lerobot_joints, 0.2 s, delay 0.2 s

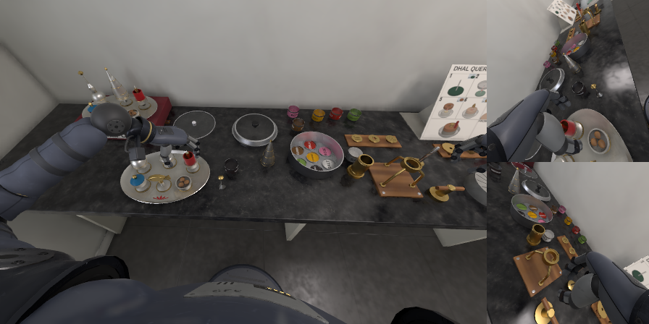R joints 49 75 -39 60 107 -74 -58, 516 -591 174, 0 0 -100, 82 58 0, 26, tips 15 26 125, 24 68 125, 6 67 126, -10 40 66, -21 39 59. L joints 22 65 -23 123 77 -67 -11, 442 251 143, 0 1 -100, -64 77 1, 70, tips 15 -4 124, 24 -89 125, 6 -89 125, -10 -40 66, -21 -39 59. Torso joints 801. Base. Head 8 54. Camera 122 10 603, 58 8 -81, 14 -99 0
{"right_j1.pos": 49.4, "right_j2.pos": 74.8, "right_j3.pos": -39.2, "right_j4.pos": 60.1, "right_j5.pos": 106.7, "right_j6.pos": -73.7, "right_j7.pos": -58.3, "right_grip.pos": 28, "right_thumb_x.pos": 15.4, "right_thumb_y.pos": 26.0, "right_thumb_z.pos": 124.8, "right_index_x.pos": 24.2, "right_index_y.pos": 67.6, "right_index_z.pos": 125.2, "right_middle_x.pos": 6.1, "right_middle_y.pos": 67.3, "right_middle_z.pos": 125.7, "right_ring_x.pos": -10.0, "right_ring_y.pos": 40.3, "right_ring_z.pos": 66.1, "right_little_x.pos": -21.2, "right_little_y.pos": 39.4, "right_little_z.pos": 59.2, "left_j1.pos": 22.4, "left_j2.pos": 64.8, "left_j3.pos": -22.9, "left_j4.pos": 122.6, "left_j5.pos": 77.2, "left_j6.pos": -67.5, "left_j7.pos": -10.9, "left_grip.pos": 73, "left_thumb_x.pos": 14.6, "left_thumb_y.pos": -4.2, "left_thumb_z.pos": 124.3, "left_index_x.pos": 24.1, "left_index_y.pos": -88.7, "left_index_z.pos": 125.4, "left_middle_x.pos": 6.1, "left_middle_y.pos": -89.3, "left_middle_z.pos": 125.2, "left_ring_x.pos": -10.0, "left_ring_y.pos": -40.4, "left_ring_z.pos": 65.8, "left_little_x.pos": -21.2, "left_little_y.pos": -39.5, "left_little_z.pos": 59.0, "t1.pos": 801.5, "forward.pos": 0.0, "left.pos": 0.0, "turn_left.pos": 0.0, "pan.pos": 8.1, "tilt.pos": 53.9}

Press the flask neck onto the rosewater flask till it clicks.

{"right_j1.pos": 49.4, "right_j2.pos": 74.8, "right_j3.pos": -39.2, "right_j4.pos": 60.0, "right_j5.pos": 106.8, "right_j6.pos": -73.7, "right_j7.pos": -58.3, "right_grip.pos": 28, "right_thumb_x.pos": 15.4, "right_thumb_y.pos": 25.2, "right_thumb_z.pos": 124.8, "right_index_x.pos": 24.2, "right_index_y.pos": 67.7, "right_index_z.pos": 125.2, "right_middle_x.pos": 6.0, "right_middle_y.pos": 67.4, "right_middle_z.pos": 125.6, "right_ring_x.pos": -10.1, "right_ring_y.pos": 40.6, "right_ring_z.pos": 66.1, "right_little_x.pos": -20.9, "right_little_y.pos": 39.3, "right_little_z.pos": 59.1, "left_j1.pos": 29.1, "left_j2.pos": 51.4, "left_j3.pos": -33.4, "left_j4.pos": 127.8, "left_j5.pos": 62.3, "left_j6.pos": -74.2, "left_j7.pos": 2.1, "left_grip.pos": 73, "left_thumb_x.pos": 14.6, "left_thumb_y.pos": -4.2, "left_thumb_z.pos": 124.3, "left_index_x.pos": 24.1, "left_index_y.pos": -88.8, "left_index_z.pos": 125.4, "left_middle_x.pos": 6.1, "left_middle_y.pos": -89.7, "left_middle_z.pos": 125.2, "left_ring_x.pos": -10.0, "left_ring_y.pos": -40.4, "left_ring_z.pos": 65.8, "left_little_x.pos": -20.9, "left_little_y.pos": -39.5, "left_little_z.pos": 59.2, "t1.pos": 801.5, "forward.pos": 0.0, "left.pos": 0.0, "turn_left.pos": 0.0, "pan.pos": 8.0, "tilt.pos": 53.9}
